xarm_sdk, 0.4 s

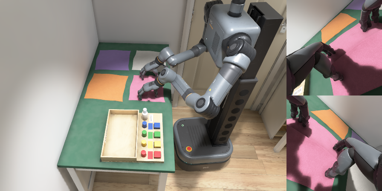R 449 -139 16, 0 1 -100, 99 -13 0, 84, tips 17 -2 124, 28 95 125, 6 101 125, -17 95 121. L 474 29 16, 1 -1 -100, -99 14 -1, 82, tips 17 0 124, 28 -95 125, 6 -100 124, -17 -96 121. Base. Camera 602 1020 1051, -6 -69 -72, -100 9 0
right.set_servo_cartesian([448.8, -139.5, 16.5, 179.8, -0.3, 82.5])
right.set_gripper_position(741)
right.move_thumb(16.9, -2.1, 123.5)
right.move_index(28.0, 95.5, 124.8)
right.move_middle(5.6, 100.7, 124.6)
right.move_ring(-16.9, 95.2, 121.4)
left.set_servo_cartesian([473.8, 29.1, 16.2, -179.5, -0.2, -97.9])
left.set_gripper_position(722)
left.move_thumb(16.7, 0.3, 124.5)
left.move_index(28.0, -95.3, 124.9)
left.move_middle(5.6, -100.1, 124.4)
left.move_ring(-17.0, -95.7, 121.5)
base.move(0.0, 0.0, 0.0)

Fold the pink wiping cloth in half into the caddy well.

right.set_servo_cartesian([448.8, -139.3, 14.0, 180.3, -0.3, 82.5])
right.set_gripper_position(723)
right.move_thumb(16.9, 2.3, 124.0)
right.move_index(28.0, 93.5, 125.3)
right.move_middle(5.6, 102.0, 124.5)
right.move_ring(-16.9, 92.7, 121.4)
left.set_servo_cartesian([472.6, 30.5, 12.8, -179.6, -0.1, -97.9])
left.set_gripper_position(527)
left.move_thumb(17.5, -15.3, 124.9)
left.move_index(26.9, -85.6, 126.0)
left.move_middle(5.6, -93.9, 125.2)
left.move_ring(-17.0, -91.6, 121.5)
base.move(0.1, 0.0, 0.0)
